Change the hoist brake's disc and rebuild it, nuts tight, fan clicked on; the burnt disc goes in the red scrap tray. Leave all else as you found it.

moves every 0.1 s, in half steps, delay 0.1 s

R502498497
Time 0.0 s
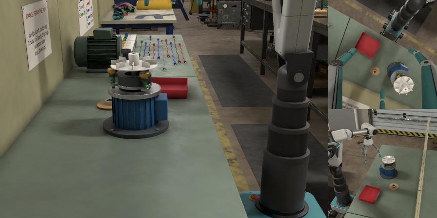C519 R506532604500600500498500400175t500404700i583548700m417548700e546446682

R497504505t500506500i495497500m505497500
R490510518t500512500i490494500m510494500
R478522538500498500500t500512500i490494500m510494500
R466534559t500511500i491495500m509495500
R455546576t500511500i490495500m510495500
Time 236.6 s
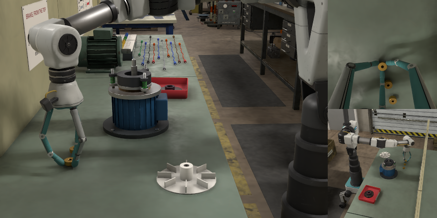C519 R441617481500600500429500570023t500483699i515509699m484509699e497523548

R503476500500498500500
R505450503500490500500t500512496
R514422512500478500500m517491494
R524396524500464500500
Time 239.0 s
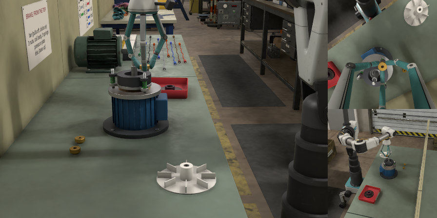C519 R485570533500600500413500452022t500483699i515508699m485509699e519496615

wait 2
R500498497i483491493m517491494
R500500497
R500504497
R500508497
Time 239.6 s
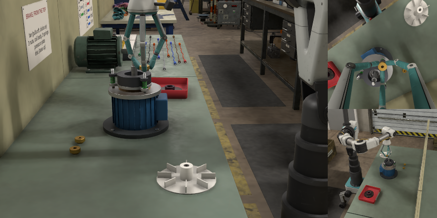C519 R485570533500600500413500451022t500483699i515509699m485509699e519496615

R501510498
R502512497
R504512498
R504512498
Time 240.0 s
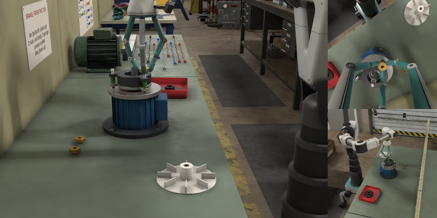C519 R485572533500600500413500452022t500483699i515509699m485509699e518497615

R504512498
R501512498
hold
hold
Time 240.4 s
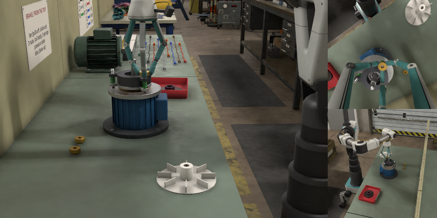C519 R485574533500600500413500452022t500483699i515508699m485509699e518498615

R501502498
hold
hold
R501502498500550500500e505492503
R501502498500600500500
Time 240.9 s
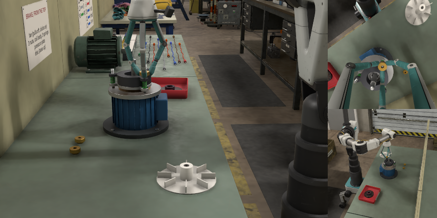C519 R485574533500600500410500456022t500483699i515508699m485509699e518498615

R501502498500640500500
R501502498500656500500
R501502498500662500500e504488501
R501502498500664500500
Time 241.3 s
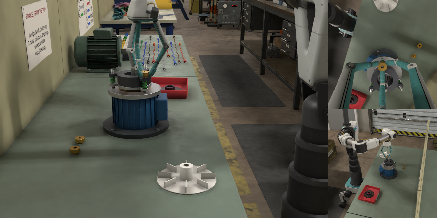C519 R485574533500600500406500533022t500483699i515508699m485509699e519496615

R501502498500664500500
R501502498500664500500e506484502
R501502498500664500500
R501502498500664500500
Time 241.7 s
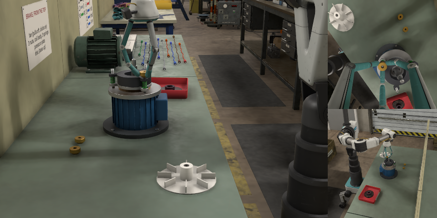C519 R485574533500600500467500594022t500483699i515508699m485509699e519493614

R501502498500664500500e506484502
R501502498500666500500
R501502498500666500500
R503502500500666500500e507480500
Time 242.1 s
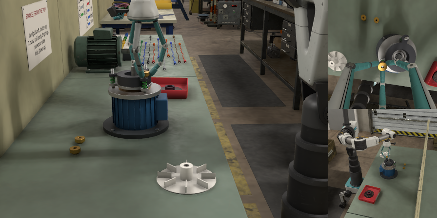C519 R485574533500600500553500585022t500483699i515508699m485509699e520490614

R503502500500664500500i482492494m516490494
R503502500500664500500
R501502498501664498500e505478496
R503502500500664500500
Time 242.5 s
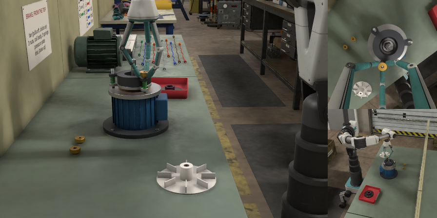C519 R485575533500600500599500511022t500483699i515509699m485509699e520487613

R504502498500664500500
R504502498500664500500e506478495
R502502497500664500500
R502502497500664500500
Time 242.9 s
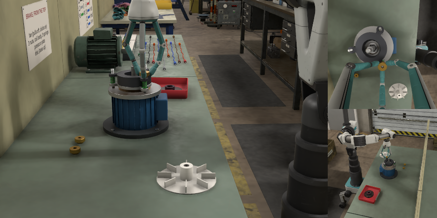C519 R485575533500600500571500429022t500483699i515509699m484509699e521482611

R502502497500666500500e507474493
R501502498498656499500
R501502498500616500500
hold
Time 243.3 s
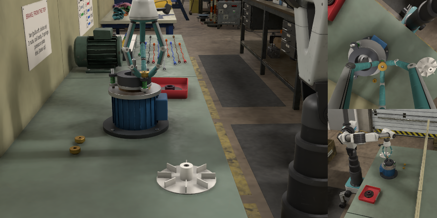C519 R485575533500600500495500400022t500483699i515509699m485509699e522478610

hold
R501502498500510500500
hold
hold
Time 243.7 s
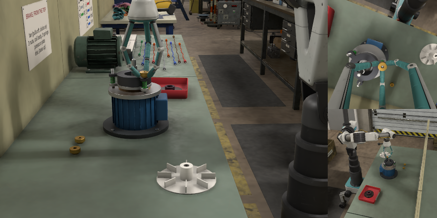C519 R485575533500600500483500401022t500483699i515509699m484509699e522478610

Ri483491494m517492494
R501498498
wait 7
R502500497t500508498i488493496m512494496
R501502498500492500500t500502499i496498499m504498499
R501502498500450500500t500499500i501500500m499500500
R501500498500402500500t500499500i501501500m499501500
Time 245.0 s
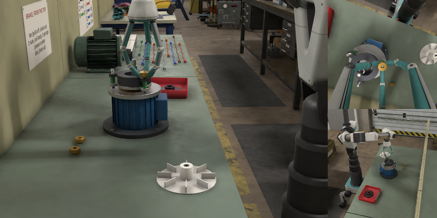C519 R485575533500600500485500401023t500482699i516509699m484509699e522478610

R501500498500364500500t500498500i501501500m499501500
R502496497500346500500t500498500i502501500m498502500e496528512
R502496497500340500500t500494500i506502500m495504500
R502494497502338501500t500492500i507503500m494504500
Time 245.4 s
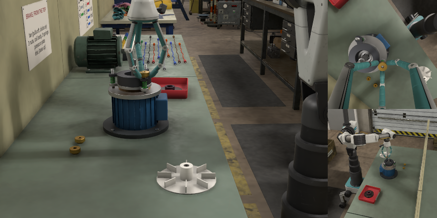C519 R485575533500600500554500416029t500479699i518511699m482511699e521482612

R502494497502338501500i505503500e496524509
R501496498500338500500
R501496498500338500500m499500500
R504498498500336500500e499524512
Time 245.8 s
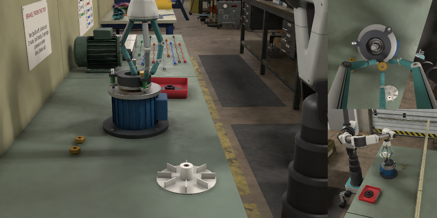C519 R485574533500600500599500489043t500472699i524514699m476514699e520486613

R504498498500336500500
R504498498500336500500
R502498497500338500500
R501498498500338500500e499522509
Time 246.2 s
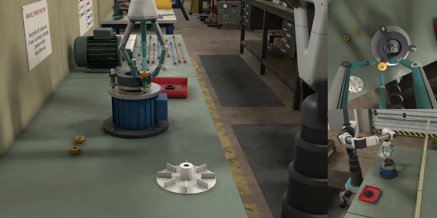C519 R485574533500600500570500571043t500472699i524514699m476514699e519490613

R501498498499338502500
R501498498499336502500t500500501i503500501
R501498498500336500500e500518507
R502498497500336500500
